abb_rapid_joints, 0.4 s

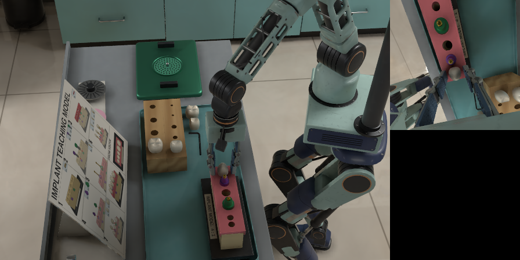R joints -53 22 1 104 -1 54 -53, 306 383 120, 1 0 -100, 95 31 1, 43. Torso joints 332. Camera 155 1427 1318, 15 -69 -71, -98 -21 0
MoveAbsJ [-53.4,22.0,1.1,103.8,-0.6,53.8,-53.1], vmax, fine, tool0;
g_MoveTo 43.2;
Set_torso [331.6];

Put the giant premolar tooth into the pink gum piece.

MoveAbsJ [-53.3,20.8,1.2,102.9,-0.7,55.9,-53.1], vmax, fine, tool0;
